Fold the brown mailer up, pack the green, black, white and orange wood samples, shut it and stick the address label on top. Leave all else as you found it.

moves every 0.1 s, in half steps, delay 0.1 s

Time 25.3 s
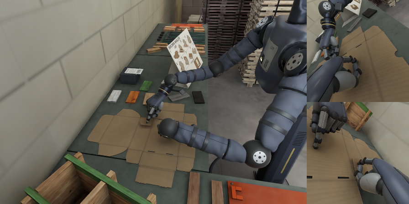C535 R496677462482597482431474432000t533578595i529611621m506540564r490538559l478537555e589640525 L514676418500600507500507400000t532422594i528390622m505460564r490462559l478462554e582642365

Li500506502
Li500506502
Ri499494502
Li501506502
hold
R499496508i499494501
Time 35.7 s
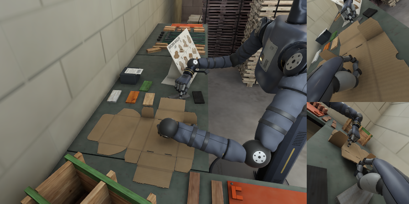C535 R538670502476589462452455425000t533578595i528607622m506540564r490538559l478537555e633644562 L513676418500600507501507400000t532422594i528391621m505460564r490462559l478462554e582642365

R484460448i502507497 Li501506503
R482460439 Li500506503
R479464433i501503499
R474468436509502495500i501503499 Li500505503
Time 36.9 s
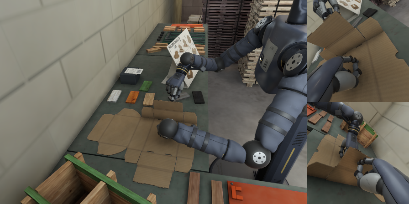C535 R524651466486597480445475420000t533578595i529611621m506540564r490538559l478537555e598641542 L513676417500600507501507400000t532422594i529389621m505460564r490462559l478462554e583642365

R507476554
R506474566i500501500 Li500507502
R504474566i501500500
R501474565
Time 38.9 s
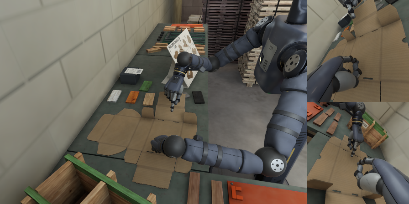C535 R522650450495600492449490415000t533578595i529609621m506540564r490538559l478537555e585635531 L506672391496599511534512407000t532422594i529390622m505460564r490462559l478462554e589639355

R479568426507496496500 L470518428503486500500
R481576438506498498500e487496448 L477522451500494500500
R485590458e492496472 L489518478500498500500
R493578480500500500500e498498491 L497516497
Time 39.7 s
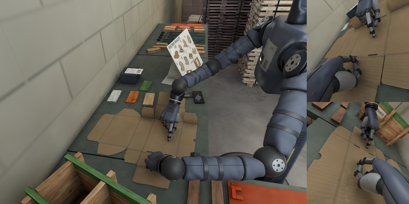C535 R517675433498600497451497413000t533578595i529610621m506540564r490538559l478537555e580633516 L500677378494599513543515411000t532422594i529389621m505460564r490462559l478462554e588637353

R500516503 Li500502501
hold
Ri499500500
Li500502501
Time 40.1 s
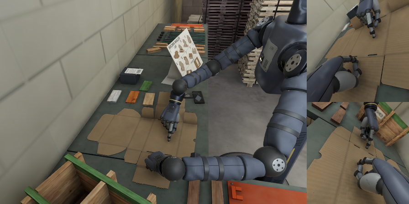C535 R517676433497600495451495413000t533578595i529610621m506540564r490538559l478537555e581634516 L500677378493599514543515411000t532422594i529389621m505460564r490462559l478462554e588637353

hold
Li500503501
R505512512506498498500i500499501 L510510512496498498500
R518512530506494498500 L529510528496494498500
R528510545503492497500i500497502 L545512540497494497500i502502501e551528501
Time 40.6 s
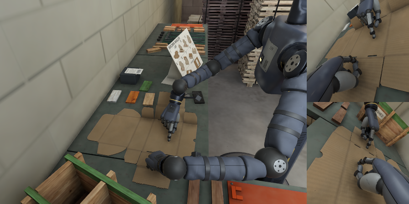C535 R518676435497600496452495412000t533578595i529614620m506540564r490538559l478537555e581634517 L501677379493599513544515412000t532422594i527390621m505460564r490462559l478462554e589638353

R533510551503492497500 L550510546497494497500
R533508551503492497500i500492503 L550510546497494497500i503504502
R531508548504492499500i500490504 L549510542497494497500
R524508537504494499500i500490504 L539508533496496498500i503505502
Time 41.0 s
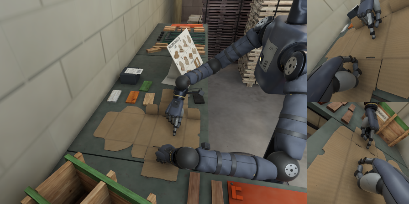C535 R525676444497600495457494410000t533578595i529615619m506540564r490538559l478537555e585636527 L511678388492599513549515414000t532422594i528388621m505460564r490462559l478462554e600643353

R513508521505496496500i500490504 L521508519496498498500
Ri500489504 L507510508497500497500
Ri500489504 L501510502
Ri500488504 Li501506502
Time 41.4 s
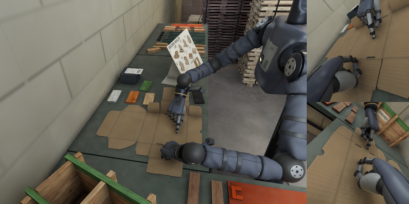C535 R527676447498600495459495409000t533578595i529614620m506540564r490538559l478537555e587637532 L514678391492599513551515416000t532422594i530388621m505460564r490462559l478462554e605645353

R501512507i500489504 L496494498496504498500
R501518507i500489504 L481466493495508497500
R502520506i499488504 L457458484495510497500i500505502
L435474474496510498500i499499499
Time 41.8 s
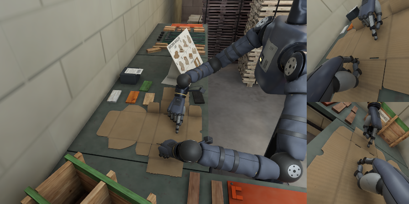C535 R527676447498600494459494409000t533578595i530613620m506540564r490538559l478537555e587637532 L512673390493599512548514413000t532422594i530394623m505460564r490462559l478462554e602643352

Ri499487504 L423494469499510498500i499497499
Ri499486504 L419500467499510498500i499496498
Ri499485505 L419502467497510500500
L419502467497508500500
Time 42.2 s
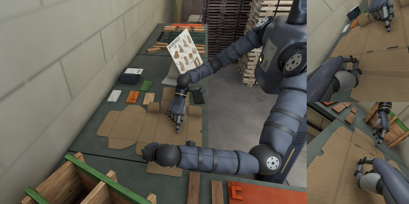C535 R527676447497600494459493409000t533578595i529612620m506540564r490538559l478537555e588637532 L495671383495599511541512410000t532422594i529391621m505460564r490462559l478462554e584636355

Ri499485505 L438500474497506500500
Ri498484505 L471500488
hold
R504518507i498483505
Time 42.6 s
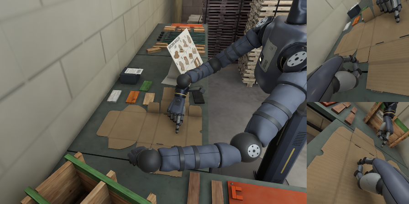C535 R527676447497600493459493409000t533578595i530612620m506540564r490538559l478537555e588637532 L485671379496599510538511408000t532422594i529390621m505460564r490462559l478462554e570627360

hold
Ri498482505
hold
Ri498482505 L498502501
Ri498481505
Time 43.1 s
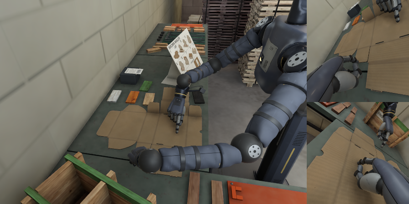C535 R527676447497600493459493409000t533578595i529612621m506540564r490538559l478537555e588637532 L485671378496599509538510408000t532422594i529390621m505460564r490462559l478462554e570628360

hold
Ri498481505
Ri498481505
Ri498480505 L498504501
L497512500
L499520498
Ri498480505 L500526500
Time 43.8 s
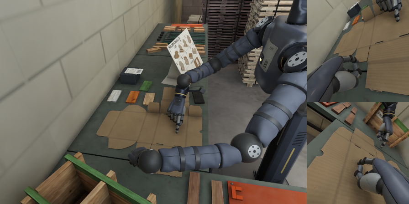C535 R527676447497600493459493409000t533578595i529611621m506540564r490538559l478537555e588637532 L485672378496599509538510408000t532422594i529390621m505460564r490462559l478462554e570628360

Ri498479505 L501530504
L501520510
L502508517
L503504519i499501501
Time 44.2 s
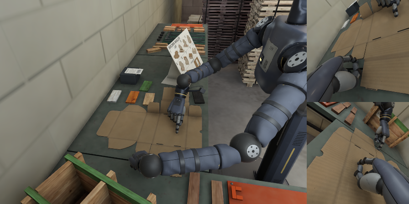C535 R527676447497600493459493409000t533578595i529611621m506540564r490538559l478537555e588637532 L485677379496599510538511408000t532422594i529390621m505460564r490462559l478462554e570629362

L502504514i500501501
L501504510
Li502497499
L500502506502502499500
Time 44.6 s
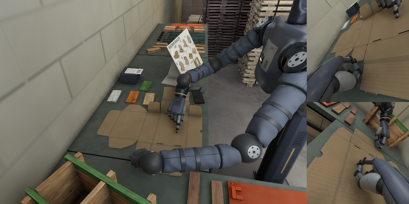C535 R527676447497600493459492409000t533578595i529608622m506540564r490538559l478537555e588637532 L486677381495599510538511408000t532422594i527393622m505460564r490462559l478462554e571630362

L500500503507502502500i503496499
Ri498483504 L500498503512500505500i503495498
Ri498484504 L500496506518500506500
Ri498485504 L501490510523502509500i503495498
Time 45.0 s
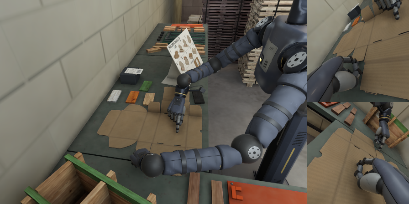C535 R527676447497600493459492409000t533578595i529607622m506540564r490538559l478537555e588637532 L486677382493599515538517409000t532422594i528393623m505460564r490462559l478462554e572631362

L500488513525502510500i503494498
Ri498487503 L503486519525500510500i503493497
L504484526525500510500i503493497
Ri498488503 L505486533522502507500i504493497
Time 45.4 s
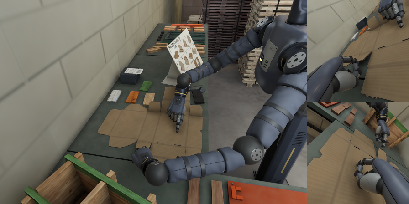C535 R527676447497600493459492409000t533578595i529605623m506540564r490538559l478537555e588637532 L486673384486593533536535414000t532422594i528392622m505460564r490462559l478462554e574633362

Ri498490503 L506486540518502506500
L505488546511502504500
Ri498491502 L505490549i502500500
Ri498490502 L508494549493502498500i501502501
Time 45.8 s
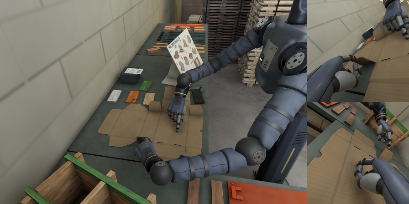C535 R527676447497600493459492409000t533578595i529606623m506540564r490538559l478537555e588637532 L487669393481587546534549420000t532422594i531384619m505460564r490462559l478462554e577638365

Ri498490502 L509500550485500495500i500503501
Ri498492502 L510508552482500492500i499505502
Ri498493502 L509516553482500492500i497509504
Ri499494502 L508526549479500491500i496511505
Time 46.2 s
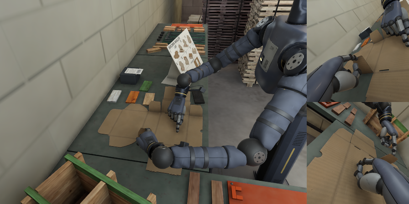C535 R527676447497600493459492409000t533578595i528607622m506540564r490538559l478537555e588637532 L490668403484591539535542416000t532422594i533380616m505460564r490462559l478462554e580641367

L504534539477500491500
Ri499494502 L502540527479500491500i495512506
L501536520486500493500i498507503
Ri498495502 L499534508
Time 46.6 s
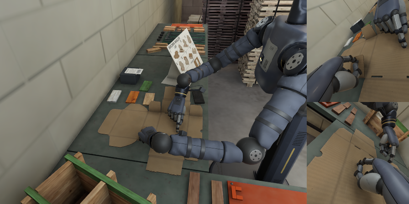C535 R527676448497600493459492409000t533578595i529608622m506540564r490538559l478537555e588637533 L492674412489596525536528411000t532422594i529390621m505460564r490462559l478462554e579642369

L498528501
R500522503 L499520498
Ri499495502 L499518498496500498500i499503501
Li500504501
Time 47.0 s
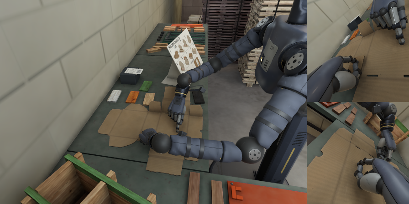C535 R527676448497600493459493409000t533578595i528609622m506540564r490538559l478537555e588637533 L492677413490597524537526411000t532422594i528390622m505460564r490462559l478462554e579643370

Ri500495501
hold
Ri499496501 Li500505502
hold
Ri499495502 L497508500i500506502
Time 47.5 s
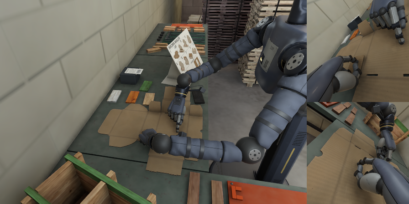C535 R527676448497600493459493409000t533578595i529609621m506540564r490538559l478537555e588637533 L492678413490597524537526411000t532422594i529389621m505460564r490462559l478462554e580643370

L495478488
Ri499495502 L491448471
Ri499495502 L486440446i500503501
L484456429i500498500
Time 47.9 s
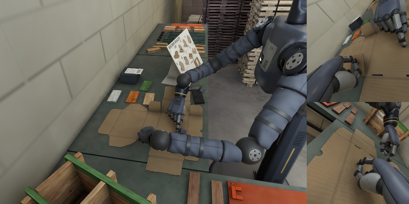C535 R527676448498600493459492409000t533578595i529610621m506540564r490538559l478537555e588637533 L491672410490597522537524410000t532422594i529394622m505460564r490462559l478462554e579641368

L482480418i500496499
L485498415i500496499
L519508431499506498500
Ri498495502 L556512449495510497500
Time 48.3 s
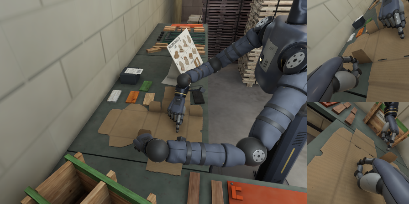C535 R527676448497600493459493409000t533578595i529610621m506540564r490538559l478537555e588637533 L489666391491597522536524410000t532422594i529391622m505460564r490462559l478462554e576635362

L576514456493512498500
L577514457493512498500
L577516457492514497500
L574516457492514497500
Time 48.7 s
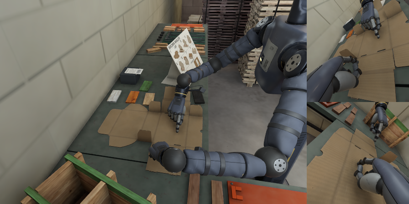C535 R527676448497600493460493409000t533578595i529610621m506540564r490538559l478537555e588637533 L506668381494598517528518406000t532422594i529391622m505460564r490462559l478462554e588636352

L574514457495512497500
L575514459495512497500
L575516459493514495500
L570514461493512495500
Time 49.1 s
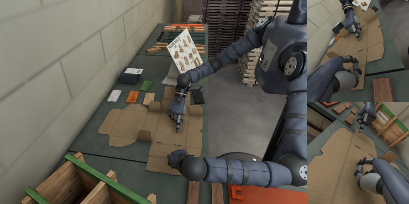C535 R527676448497600493460493409000t533578595i529610621m506540564r490538559l478537555e588637533 L524671372497599512519513403000t532422594i529391622m505460564r490462559l478462554e602636344

L540508476
L511504491499502498500
hold
L494504500
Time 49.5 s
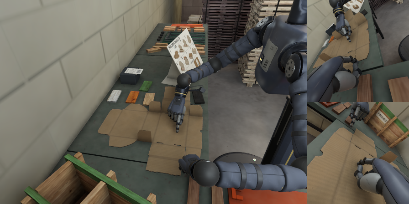C535 R527676448497600493460493409000t533578595i529610621m506540564r490538559l478537555e588637533 L532672368498599510515510402000t532422594i529391622m505460564r490462559l478462554e610634340

hold
L494508505500504500500
Ri498496502 L492514509
L494524508500502500500
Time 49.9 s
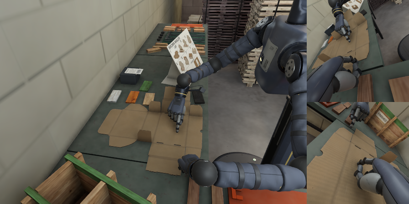C535 R527676448497600493460493409000t533578595i529610621m506540564r490538559l478537555e588637533 L531673369498600510513510401000t532422594i529391622m505460564r490462559l478462554e609634340

L497530505
L499522508
L502510514
L503506516
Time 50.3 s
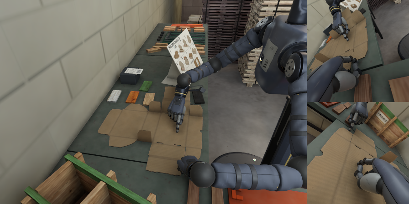C535 R527676448497600493460493409000t533578595i528610622m506540564r490538559l478537555e588637533 L531677371498599510513510401000t532422594i529390622m505460564r490462559l478462554e608636342

Ri499496501 L500506513i501499499
L501508510
L501508507499502498500
L500506506502502499500
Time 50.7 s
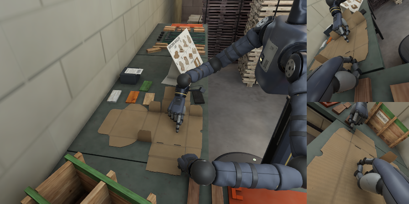C535 R527676448497600493460493409000t533578595i528609621m506540564r490538559l478537555e588637533 L531677372498599511513511401000t532422594i527396623m505460564r490462559l478462554e609637342

L500502506507502499500i503494498
L501500504514500501500i503493497
L501496504520500501500i504491497
L502492509523502502500i504490497
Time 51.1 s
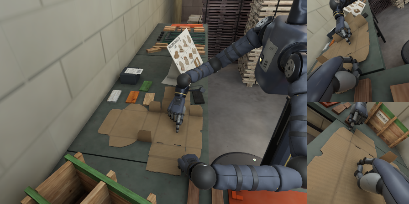C535 R527676448497600493460492409000t533578595i529609621m506540564r490538559l478537555e588637533 L531676373497598519513519403000t532422594i527397623m505460564r490462559l478462554e609638343

Ri499497502 L502490514527502503500i505489496
L503486521527502503500i504487496
L505486527527502503500
Ri500498501 L504486536523500502500i504485495
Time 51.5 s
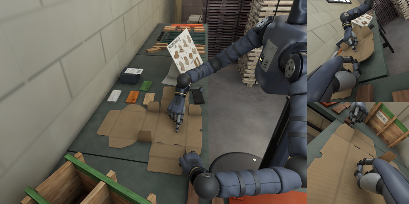C535 R527676448497600493459492409000t533578595i528609622m506540564r490538559l478537555e588637533 L532673376495593537511538408000t532422594i529394622m505460564r490462559l478462554e610640345

Ri500498500 L504484536518500500500i502490495
Ri500499500 L506482537514500501500
L508486540
Ri500497501 L509492545494500500500i500495498
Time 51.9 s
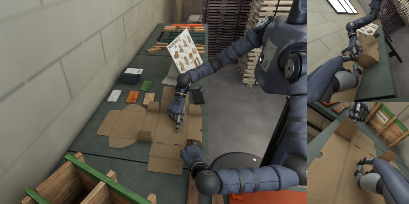C535 R527676448497600493459493409000t533578595i528610621m506540564r490538559l478537555e588637533 L534669385494587549511549414000t532422594i532382617m505460564r490462559l478462554e612644349

L509498547487500498500i499498499
L511504549485500497500i499501500
L509512550482500497500i498506503
L508520546479500497500i498504502
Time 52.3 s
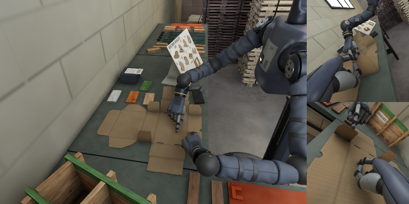C535 R527676448497600493459493409000t533578595i528610621m506540564r490538559l478537555e588637533 L537669396495592540511540409000t532422594i531379616m505460564r490462559l478462554e615645350

L506526537479500497500i498506503
L504534526482500497500i498507503
Ri501496502 L502538517486500499500i499506503
L499534508i499506503
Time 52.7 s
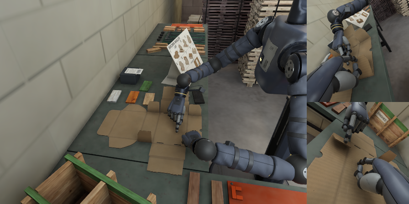C535 R527676448497600493459493409000t533578595i528610621m506540564r490538559l478537555e588637533 L538675403497597526512526404000t532422594i529384619m505460564r490462559l478462554e615646351

L498526501i500507503
L497516497i500509503
Li499510504
L499512498496500498500
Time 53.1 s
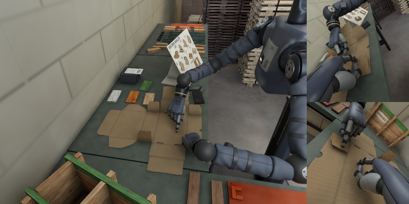C535 R527676448497600493459493409000t533578595i529610621m506540564r490538559l478537555e588637533 L538678404496597525512526404000t532422594i529385619m505460564r490462559l478462554e615647352

hold
Li499511504
Li500512505
Li500513505
L498506494i500514505
L496478483i499515505
L491448468e489482481
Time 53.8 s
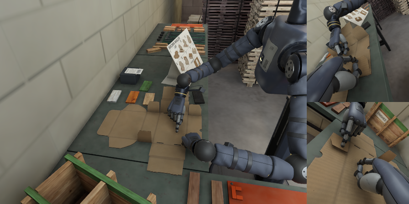C535 R527676448497600493459493409000t533578595i529610621m506540564r490538559l478537555e588637533 L539677404497597525512525404000t532422594i529390621m505460564r490462559l478462554e615647352

L486442446i499508502e485476476
Ri500496501 L481456429i500497499
L479478418i501492498
L478496419i501490497
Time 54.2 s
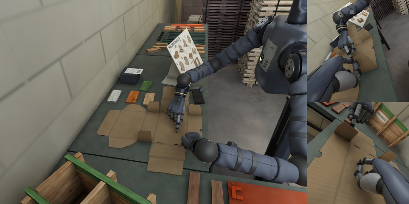C535 R527676448497600493459493409000t533578595i529610621m506540564r490538559l478537555e588637533 L536666391497597524512524404000t532422594i528399624m505460564r490462559l478462554e612642347

L485502449i501493498
L493502482
hold
hold
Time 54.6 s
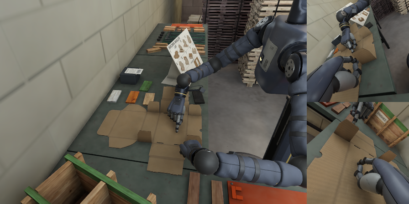C535 R527676448497600493459493409000t533578595i529610621m506540564r490538559l478537555e588637533 L533666382497597524512524404000t532422594i529390622m505460564r490462559l478462554e611638344

hold
L477504470493496498500
L455504439483492496500
L446504428480492496500
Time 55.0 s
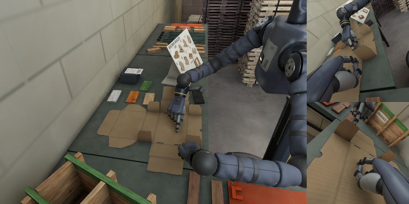C535 R527676448497600493459493409000t533578595i529610621m506540564r490538559l478537555e588637533 L530666378497598519514520403000t532422594i529390622m505460564r490462559l478462554e609637343

L447504429480492496500
L448502431479492497500
Ri500495502 L450504432479492497500
L456520440479490497500
